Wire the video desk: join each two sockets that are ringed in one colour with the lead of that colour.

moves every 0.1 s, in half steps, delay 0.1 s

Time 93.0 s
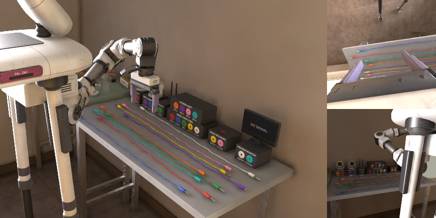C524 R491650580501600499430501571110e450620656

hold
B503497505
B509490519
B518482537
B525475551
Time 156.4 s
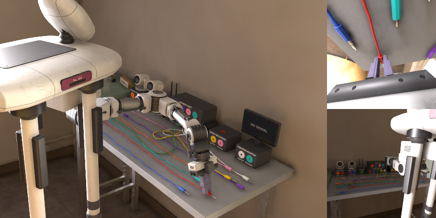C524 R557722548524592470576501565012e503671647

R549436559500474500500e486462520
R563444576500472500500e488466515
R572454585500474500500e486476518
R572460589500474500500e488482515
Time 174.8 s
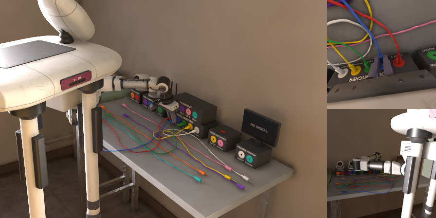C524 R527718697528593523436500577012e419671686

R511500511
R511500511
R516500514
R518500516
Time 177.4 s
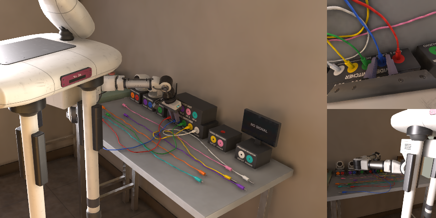C524 R529717699528593523436500577026e422670687

R437450493500478500500
R414458506500464500500
R398472523500454502500
R399486547500450502500e434480485
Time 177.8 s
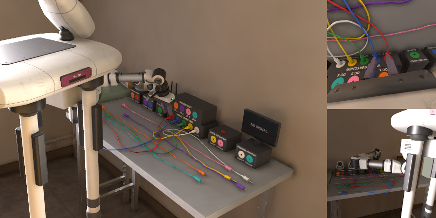C524 R517707699525593527425501566026e412666686

R407496569500450500500e444482484
R417502582500450500500e452488485
R419506587500452502500
R421502589500452502500
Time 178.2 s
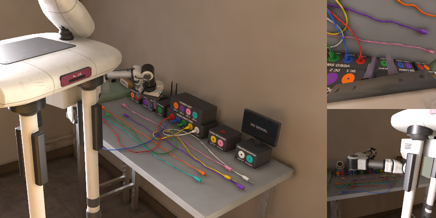C524 R496706712513593534406501534026e399663682

R423502587502452500500e479496492
R423506585502452500500e483498494
R421506587500452502500e492498497
R421510587500452502500e500500500
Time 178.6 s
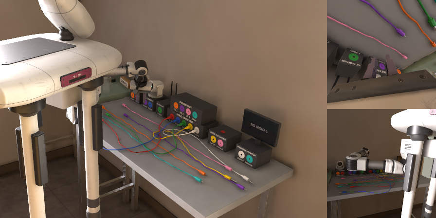C524 R477707733498593537400500494026e393663680

R425512585502452500500e500500500
R434520576502454500500
R447528566502458502500
R464538552500466502500
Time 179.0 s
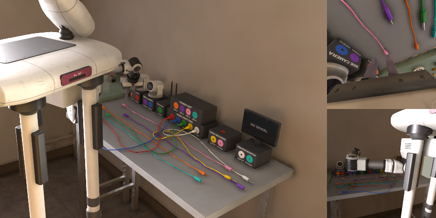C524 R463709749486593534407500463026e394663681

R474538541500474500500
R485530526502482500500
R492520515502488500500
R497510506
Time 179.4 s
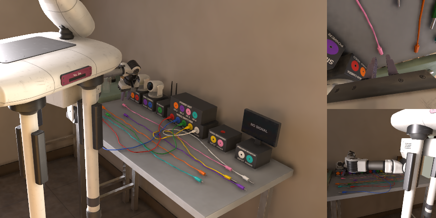C524 R456717758479593530417499444026e399667682

R500502502
hold
hold
R500500500
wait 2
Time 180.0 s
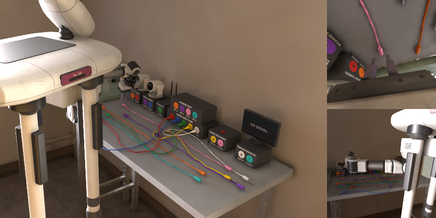C524 R456718759478593530418500442026e400668682

R500508500
R500518500
R500530500
R502536500
R502530500
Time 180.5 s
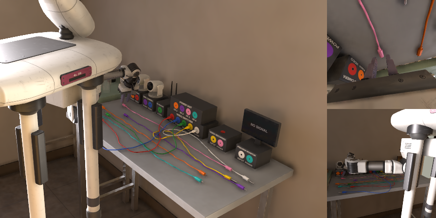C524 R456722759478593530418500442026e400670682

R500516500502498500500
R500506500
R500502500500500500500
hold
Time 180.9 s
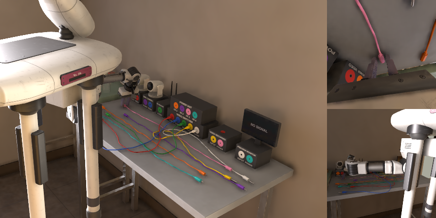C524 R456726759478593531419500442026e400672682

R500500500500500500474
hold
hold
R500502500
hold
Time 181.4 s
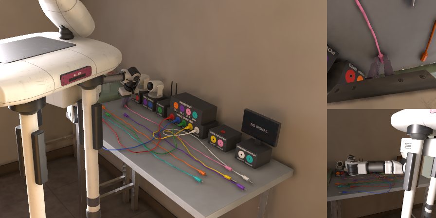C524 R456726759478593531419500442012e400672682

hold
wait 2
R500482500500506500500
R504458496500514500500e492474501
R510434483500522500500e484462498
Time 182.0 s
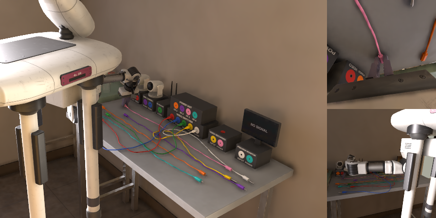C524 R456725759478592531418500443012e399672682

R521422468500530500500e477460494
R532424444498534500500e471466491
R542428427498536500500
R547430416500536500500
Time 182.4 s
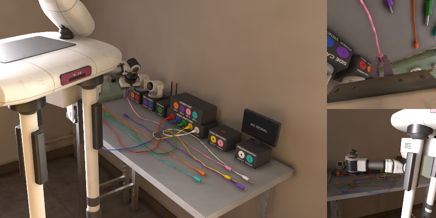C524 R461710752485593535408500462012e394664680

R551436412500536500500e487470493
R554442409498536500500e491470495
R558448409498536500500e504472500
R566460408498536500500e515480504
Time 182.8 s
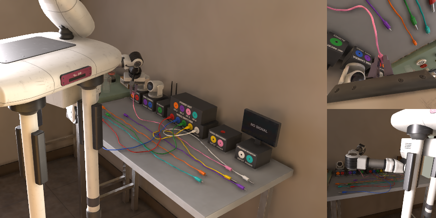C524 R471695733495592538401500488012e391658679

R574472409498538500500e525488509
R581484411498538500500e536496514
R585494412500536498500e542496515
R587500414500536498500e552494516
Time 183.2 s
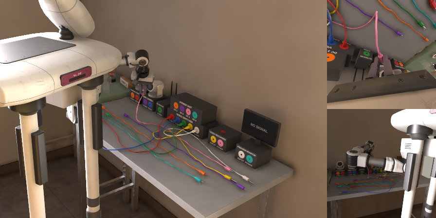C524 R487689714505593537401499516012e396655681

R587500414500536500500
R587500414498536500500
R587502414498536500500e568498515
R587504416500536498500e574494510
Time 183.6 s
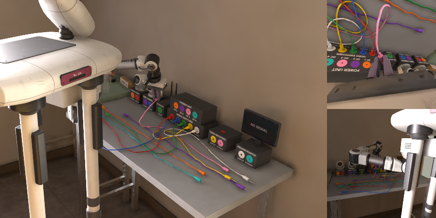C524 R506688695516593534409500542012e409654684

R586508420500536498500e575500508
R582526443500538500500e569514506
R577542471498538500500e553530506
R563548501498530498500e535534504
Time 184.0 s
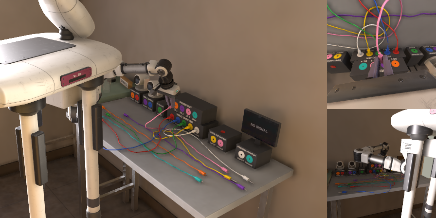C524 R525691678524593529424500565012e424654686

R547542521500518498500
R531526525500510498500
R520512520
R512502515
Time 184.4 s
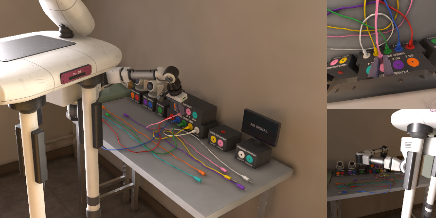C524 R536700680529593524436501576012e431660687

hold
R502498502
hold
hold
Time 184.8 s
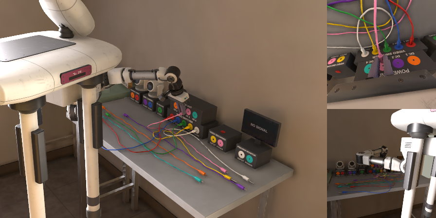C524 R537700682529593524436501577012e432661687

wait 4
R502500500
R506500501
R511500505
R511500507
R509500507
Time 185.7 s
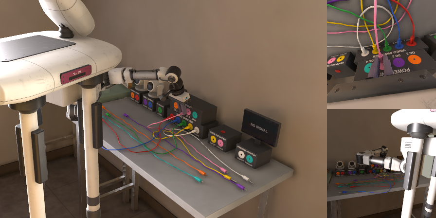C524 R538700683529593524436501577012e433661687

R509500507
R511500509
R511502509502500500500
R511502511
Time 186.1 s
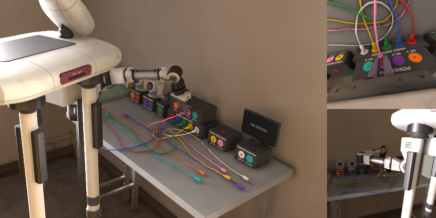C524 R540700684529593523436501577012e435661687

R513502511
R515502512
R518502514
R518502514
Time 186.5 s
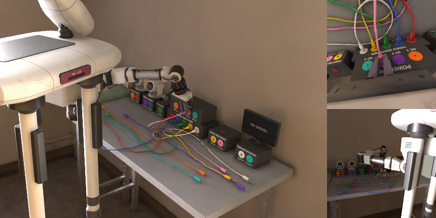C524 R541700685528593524436500577012e436661686

R518500514
R513500513
R509500509
R507500505
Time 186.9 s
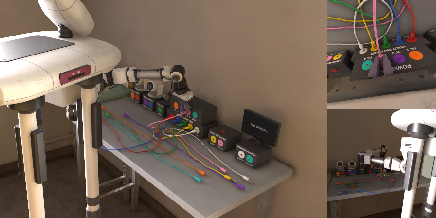C524 R542700685527594523436500577012e437661686

R502500502
hold
R502500502
hold
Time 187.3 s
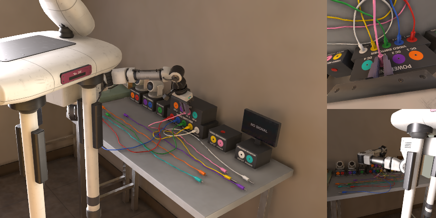C524 R542700685528593524436500577012e436661686

hold
R502500500500500498514
R500500500
hold
hold
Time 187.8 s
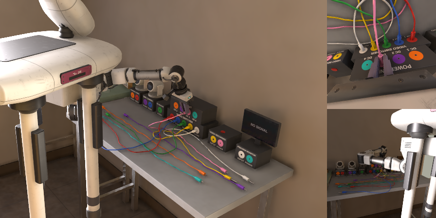C524 R542700685529593524436500577013e436661686

hold
hold
hold
R495482492e494486501
R488464483500502500500e492476499
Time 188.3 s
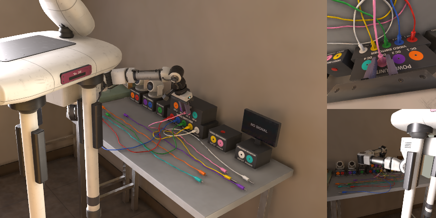C524 R542700685529593524436501577026e436661686

R482452464500510500500e490472499
R481452442500518500500
R489458417500528500500
R499478398500536502500
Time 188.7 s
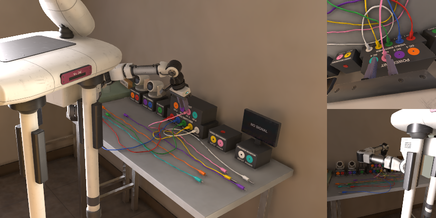C524 R538691678531592522441501581026e434656686

R520496391500540502500e538494496
R538510391500542500500
R549518396500540500500
R555522399498538500500
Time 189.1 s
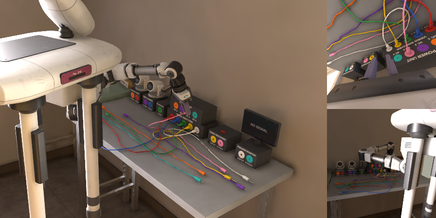C524 R543689652536592511471500596026e445656685

R557524401498540500500e576512481
R556524403500540498500e574508478
R553522402500538498500e576510474
R555522401500538500500e579512467
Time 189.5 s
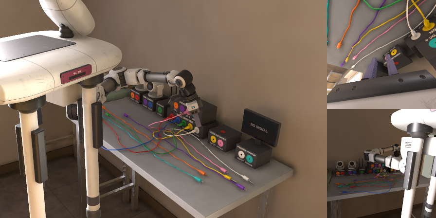C524 R554694633538593502496500600026e457658682

R555524401500538500500e580512461
R555522401498538498500e576514457
R555518401500538498500e575514453
R553522402500540500500e575516447
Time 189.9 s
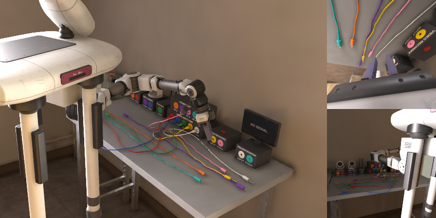C524 R566699611537592490524500597026e475660674

R553522402500540500500e572510444
R554528403500538498500e570514438
R554526403500538498500e567518432
R552528406500538500500
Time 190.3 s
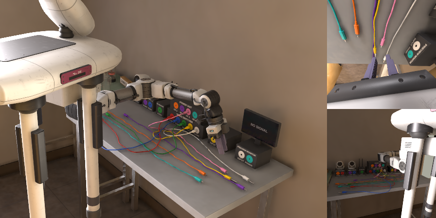C524 R578704590532593481552500586026e491663661

R545534415500536500500
R538540427498532498500e544518439
R530542446498528498500
R522538461500522498500
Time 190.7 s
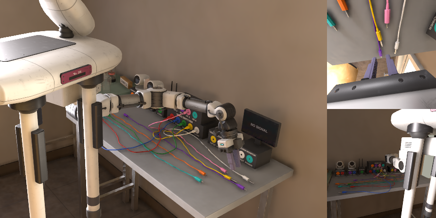C524 R588711571526593472573500569026e503668646

R513530474500514500500
R508520483500508500500
hold
R502502500
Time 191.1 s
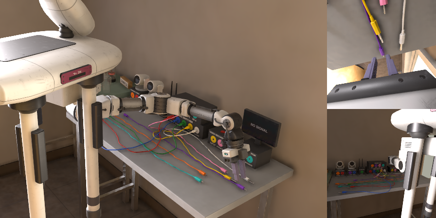C524 R591718565522592469581500559026e507671639

hold
hold
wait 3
R502508500500498500500
R504516500500494500500
